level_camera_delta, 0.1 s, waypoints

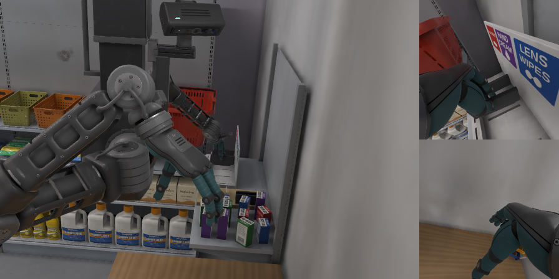R -13 389 641, 1 100 0, 90 -1 -45, 96, tips 15 -12 123, 21 106 124, 4 106 125, -13 107 122. L 118 866 1891, 20 98 5, -5 6 -100, 4, tips 15 -37 124, 24 -56 125, 6 -56 125, -10 -43 56. Base. Camera 953, 3 38 92, 100 -7 0

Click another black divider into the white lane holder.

R500501500 L507508496500500500496t502485495i498509497m500509496r500500500 B500500500
